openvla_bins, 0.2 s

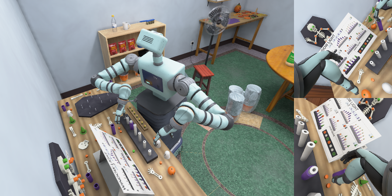R -172 146 1099, 2 76 65, -47 58 -67, 51, tips 12 8 105, 20 71 106, 5 71 106. L 86 214 835, 2 76 65, 93 -26 28, 81, tips 13 10 103, 18 -89 104, 3 -90 105. Base. Camera 957, -2 -76 -65

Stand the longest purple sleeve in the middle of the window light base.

98 132 125 129 120 123 160 128 128 128 128 128 128 128 128 128 128 128 128 128 128 128 255 128 128 128 128 128 128 128 128 128 128 128 128
